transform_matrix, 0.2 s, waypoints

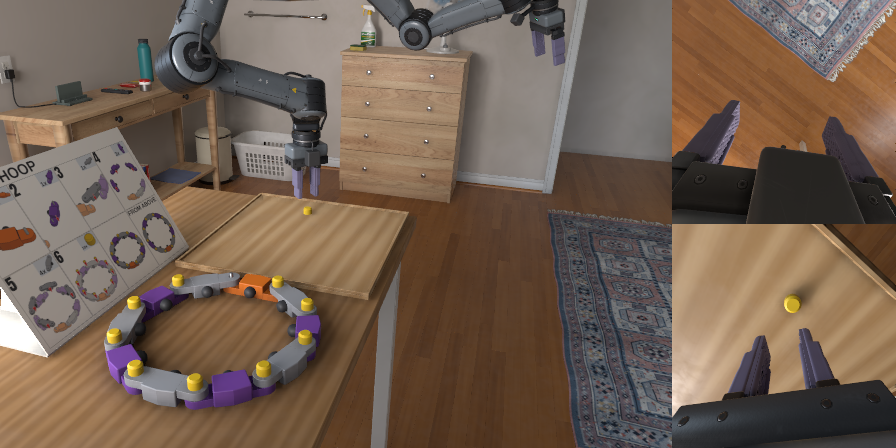R 163 -177 80, 0 0 -100, 61 79 0, 34. L 640 354 386, 21 28 -94, 57 -81 -11, 94. Base. Camera 762 -1338 561, -37 84 -40, 91 41 2
right matrix: -0.793 0.610 0.004 0.163 0.610 0.793 -0.003 -0.177 -0.004 0.000 -1.000 0.080; gripper: 0.034
left matrix: 0.794 0.569 0.212 0.640 0.510 -0.814 0.277 0.354 0.330 -0.112 -0.937 0.386; gripper: 0.094
base: 0.000 0.000 0.000

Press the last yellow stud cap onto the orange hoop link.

right matrix: -0.788 0.616 -0.001 0.152 0.616 0.788 -0.002 -0.149 0.000 -0.002 -1.000 0.067
left matrix: 0.801 0.561 0.209 0.640 0.505 -0.820 0.269 0.354 0.322 -0.110 -0.940 0.387
